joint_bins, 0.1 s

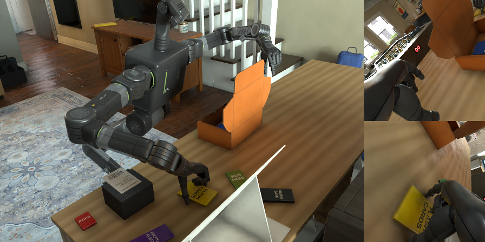R joints 85 87 -76 89 126 -69 -95, 464 -455 13, 26 -2 -97, 11 99 0, 61, tips 15 -5 124, 15 98 125, 6 43 74, -10 41 66, -21 39 60. L joints 102 82 -73 115 116 -50 -23, 488 262 172, 21 -26 -94, -59 74 -34, 49, tips 15 -3 125, 15 -90 125, 6 -44 74, -10 -40 66, -22 -39 59. Torso joints 141. Base. Camera 860 -1185 728, -45 76 -48, 88 48 -6

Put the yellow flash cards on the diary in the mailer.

128 128 128 128 128 128 128 120 128 131 128 127 124 128 128 128 128 128 128 128 128 128 128 128 128 128 128 128 128 128 129 128 128 128 128 128 128 128 128 128 128 128 128 128 128 128 128 128 128 128
